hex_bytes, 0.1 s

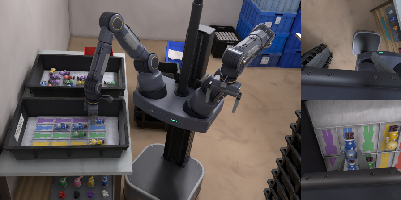R -192 1126 1322, 0 100 -1, 11 -1 -99, 30. L 378 809 1118, 0 100 0, -87 0 50, 110. Base. Camera 1184, 6 59 81, 100 -9 0

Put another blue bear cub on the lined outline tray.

7FF7FA894800800800CC2800800800800800800000800800800
